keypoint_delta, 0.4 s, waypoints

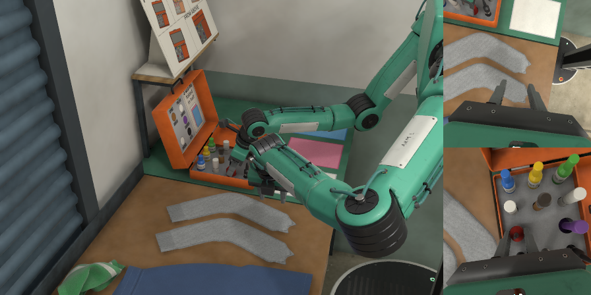R 8 950 1294, -35 93 12, 32 -1 95, 29. L 115 840 1014, 11 94 33, 95 0 -31, 47. Base. Camera 999, -2 55 83, 100 3 0

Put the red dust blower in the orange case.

R500500500495501491502500510 L500500500 B500500500
